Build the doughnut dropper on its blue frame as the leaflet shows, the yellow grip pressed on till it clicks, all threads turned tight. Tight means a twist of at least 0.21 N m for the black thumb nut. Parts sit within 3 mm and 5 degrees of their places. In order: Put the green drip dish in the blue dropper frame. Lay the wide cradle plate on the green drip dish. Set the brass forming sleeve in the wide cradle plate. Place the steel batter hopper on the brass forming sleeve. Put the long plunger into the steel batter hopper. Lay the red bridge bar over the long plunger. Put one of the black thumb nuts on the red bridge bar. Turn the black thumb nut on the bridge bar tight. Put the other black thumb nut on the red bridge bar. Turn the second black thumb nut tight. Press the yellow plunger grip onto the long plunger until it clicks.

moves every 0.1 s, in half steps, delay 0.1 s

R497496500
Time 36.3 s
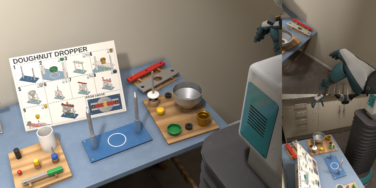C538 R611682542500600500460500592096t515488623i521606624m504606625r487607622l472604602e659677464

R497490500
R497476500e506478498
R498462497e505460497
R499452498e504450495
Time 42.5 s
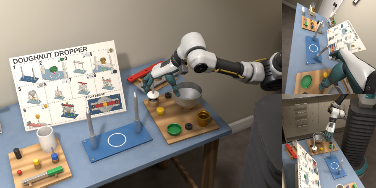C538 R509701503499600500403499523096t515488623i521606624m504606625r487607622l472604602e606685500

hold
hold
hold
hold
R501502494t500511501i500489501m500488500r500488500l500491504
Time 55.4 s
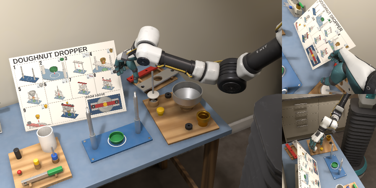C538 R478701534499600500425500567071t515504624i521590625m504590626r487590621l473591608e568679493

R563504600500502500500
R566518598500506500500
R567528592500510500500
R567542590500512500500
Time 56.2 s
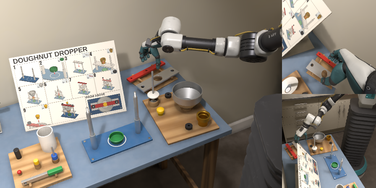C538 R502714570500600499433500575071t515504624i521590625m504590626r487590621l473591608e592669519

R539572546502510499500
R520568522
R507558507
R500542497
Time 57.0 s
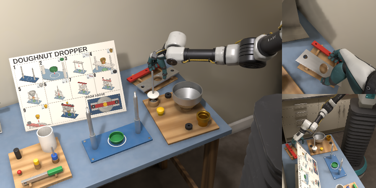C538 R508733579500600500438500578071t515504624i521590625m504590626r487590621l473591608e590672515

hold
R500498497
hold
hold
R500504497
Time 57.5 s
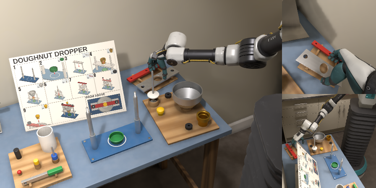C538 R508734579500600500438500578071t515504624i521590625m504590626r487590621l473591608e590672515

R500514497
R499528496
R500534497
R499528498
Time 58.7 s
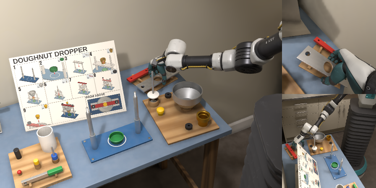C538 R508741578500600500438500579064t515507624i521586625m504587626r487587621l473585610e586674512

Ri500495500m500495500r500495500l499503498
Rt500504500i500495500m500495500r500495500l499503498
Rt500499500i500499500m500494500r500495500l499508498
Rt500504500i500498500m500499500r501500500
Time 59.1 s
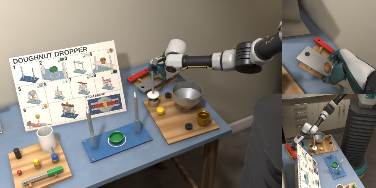C538 R508741578500600500438500579055t515511624i521581625m504581626r487581622l473583611e586674512

Rt500514499i500494500m500498499r501499500l499506498
Rt501524497i500490499m500497499r500498500
Rt501525496i500488498m500494498l500499500
R500488497t501524496i500486498m500492498l500498501
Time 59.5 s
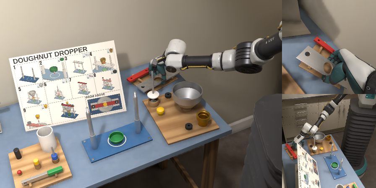C538 R508741578500600500438500579053t515512624i521581626m504581626r488581622l472589609e586674512

R500478497
R502464499r500496500
R502458499l500501500
R502460499
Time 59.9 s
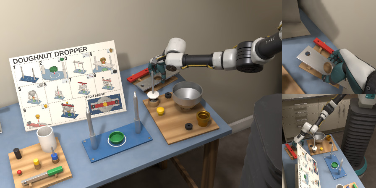C538 R508739578500600500438500579052t516513624i521580625m504581625r487581622l472588610e588674513

R500472497
R500482497
hold
hold
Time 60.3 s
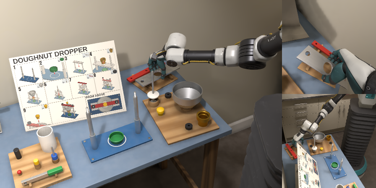C538 R508734579500600500438500579052t516513624i521580625m504581625r487580622l472588610e590673515

hold
R500482497
R500466497
R500436497
R500416493
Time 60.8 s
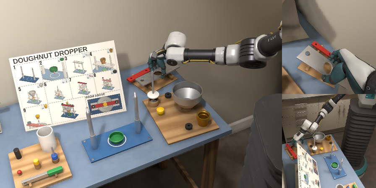C538 R507732578500600500438500579052t516513624i521580625m504581625r487580622l472588610e591672516

R492396474
R485394450499502498500
R475400425499504498500
R470410411500506500500
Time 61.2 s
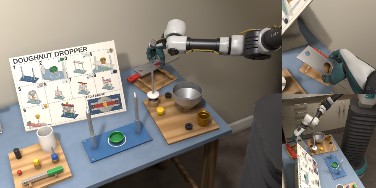C538 R506713573500600500439500579052t516513624i521580625m503581625r487580622l472588610e596667522

R464424403500508500500
R459432399500510500500t499524496m501493499r501496499
R453442394499510498500
R451450391499512498500
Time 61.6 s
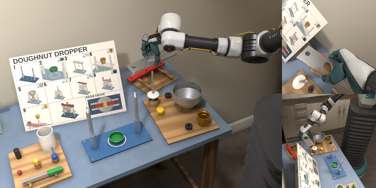C538 R500701557500600501443499582052t516513624i521580625m504580625r487580622l472588610e591671517

R447460389499514498500
R444468388500514500500
R439476389500514500500
R441478390500512500500
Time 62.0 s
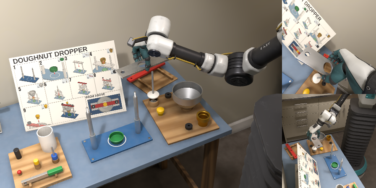C538 R490693537500600500450500587052t515513624i521580625m504581625r488580621l472588610e574679498

R439480389500510500500
R441482390500506500500
R440484393500504500500
R440486393t501524496i499487498r500497500
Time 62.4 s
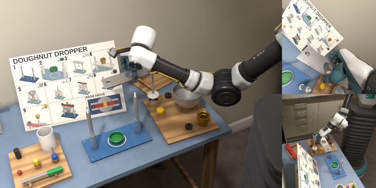C538 R478690514501600500456500590052t515513624i521580625m504581625r488581621l472588610e556678471

R444488402
R450490411500500500500
R462492431
R472494446
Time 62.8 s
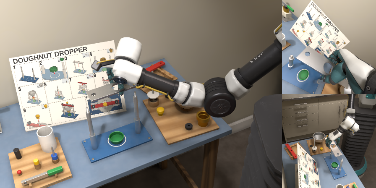C538 R468689498501600500457500590052t515513624i521580625m504581625r488581622l472588610e550674459

R484502467
R493512483
R500530493
R502542499
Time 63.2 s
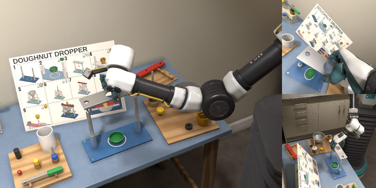C538 R464691490501600500457500590052t515513624i521580625m504581625r488581622l472588610e548672454

R503536498
R502522499
R502510496
hold
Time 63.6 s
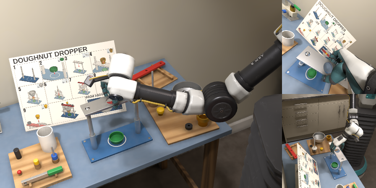C538 R464698490501600500457500590052t515513624i521580625m504581625r488581622l472588610e550674454

hold
R502494499
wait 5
R500498497500502500500
R500502497t502524496
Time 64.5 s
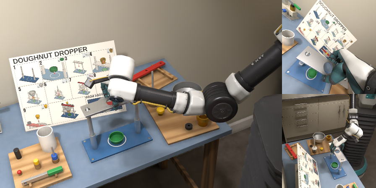C538 R464698490501600500457500590052t515513624i521580625m504581625r488581622l472588610e550674454

R500506497500502500500
R500508497
R503514498
R503520498
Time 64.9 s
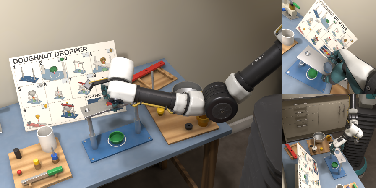C538 R463700490501600500458501591052t516513625i521580625m504580625r488580622l472588610e550674454

R503532498
R500540497
R502546499
R502548499
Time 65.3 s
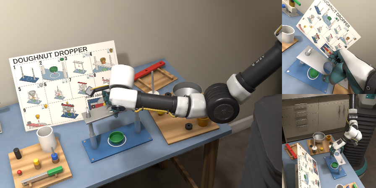C538 R463709490501600500458501591052t516513625i521580625m504580625r488580622l472588610e552675454

R503548498
R503548498
R503546498
R502546499
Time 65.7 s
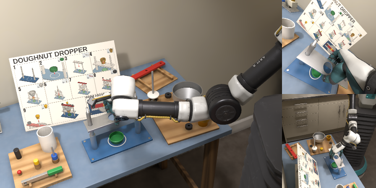C538 R464719490501600500458501591052t516513625i521580625m504580625r488580622l472588610e553677455

R500540497
R500532497
R503520498
R503512498
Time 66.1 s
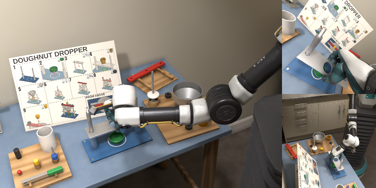C538 R463726490501600500458501591052t516513625i521580625m504580625r488580622l472588610e553677455

R503504498
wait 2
R502498499t500512499i500493500m500497500r500498500
Rt501500500i500499500m500499500r500499500l500501500
Rt500498500i500502500m500502500r500502500l500502499
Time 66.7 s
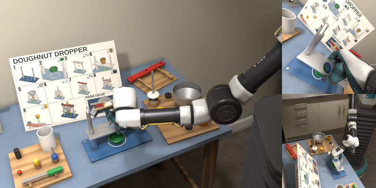C538 R463727490501600500458500591053t516512625i521581625m504581626r488580622l472588610e554677455

Rt500496500i500504500m500504500r500505500l500504499
Rt499493500i500509500m500509500r500510500l500507497
Rt499493500r500508500l500504498
Rt499496500i500504500m500504500r500504500l500501500
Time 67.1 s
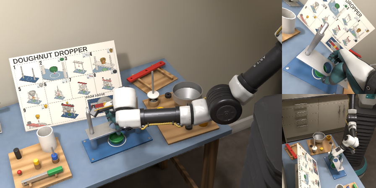C538 R464727490501600500458501591066t516506625i521587626m504587626r488588622l472594607e553677455

Rl500496502
R500490497
R500478497t500501500l500498501
R500454497t500502500i500499500m500499500r500499500l500499500
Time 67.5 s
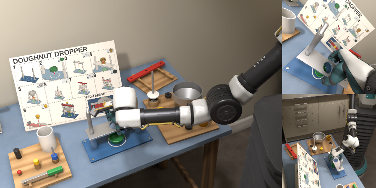C538 R463726490501600500458501591070t515504625i521589625m504589626r488590622l472591609e553677455

R503426498t500510500i500495500m500497499
R503404498t500503500i500498500m500499500r500499500
R504390499500498500500t500512500i500493500m500496500
R509394503500492500500t500496500i500502500m500501500l500499500
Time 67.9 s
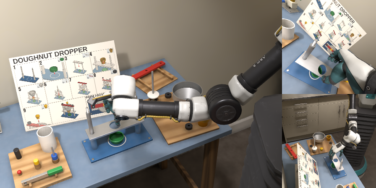C538 R464713490501600500458500591062t515510625i521586626m504588625r488589622l472590609e553677455

R520408511500482500500m500501500l500500501
R530432518500472500500i500504500
R536448524500464500500l500501500
R540462526500460500500
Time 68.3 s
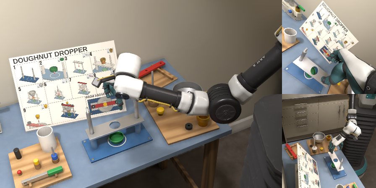C538 R467698493500600500447500585066t515506625i521588626m504588625r488589622l472590609e553677456

R540474526500458500500
R540482526500458500500
R540486526500458500500
R540488523500458500500
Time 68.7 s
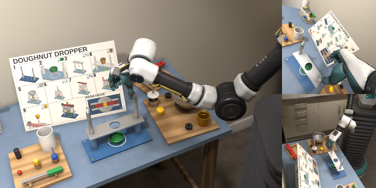C538 R474693498500600500426500567067t515506625i521588626m504588625r488589622l472590609e560682464

R540492523500458500500
R538494523500458500500
R537496521500460500500
R534496518500460500500
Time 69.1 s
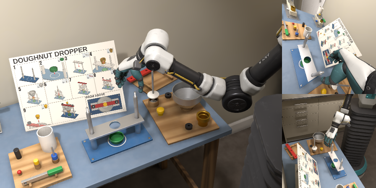C538 R481692503500600500410500544067t515506625i521588626m504588625r488589622l472590609e568685476

R533498516500458500500
R532500514500458500500
R532502514500458500500
R531504513498460501500
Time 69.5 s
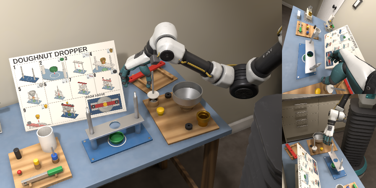C538 R488693507500600501401500515067t515506625i521588626m504588625r488589622l472590609e581684495

R529506514498460501500
R528506512500460500500
R528506512499458498500
R528508509499458498500
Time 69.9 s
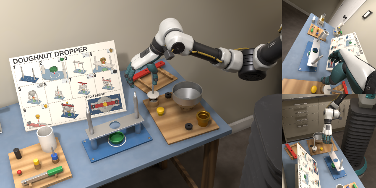C538 R493694510500600501400500491067t515506625i521588626m504588625r488589622l472590609e588679507

R527508508498460501500
R529510507498460501500
R531510505498458501500
R534514503500458500500
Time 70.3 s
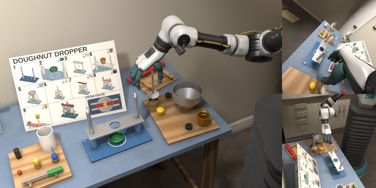C538 R498697512500600500406500465067t515506625i521588626m504588625r488589622l472590609e596670519

R537516501500460500500
R542516497500460500500
R547516494500458500500
R554520487500458500500
